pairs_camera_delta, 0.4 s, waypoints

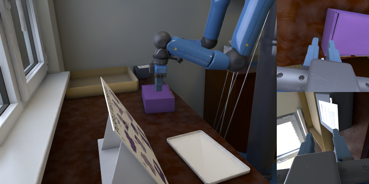R 146 -260 1755, -87 49 -6, 43 80 41, 41. L 91 -23 1073, -2 85 53, -5 -53 85, 20. Base. Camera 503, -5 -94 -34

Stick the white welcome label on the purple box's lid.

R: position x=+0 y=+2 z=+10 rotation rx=-1.1 ry=+1.7 rz=+1.4 | L: position x=+0 y=+0 z=-1 | base forward=+0 left=+0 turn_left=+0.0
